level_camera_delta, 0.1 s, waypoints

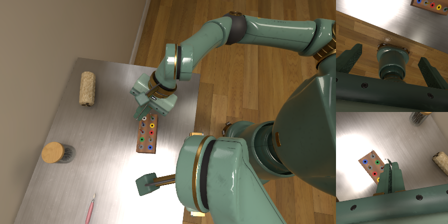R -93 484 151, -53 78 -33, -81 -35 48, 3. L 47 400 -5, 0 100 0, 3 0 100, 110. Camera 700, -1 95 31, 100 2 0

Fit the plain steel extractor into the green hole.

R498498489488513494497 L500500500
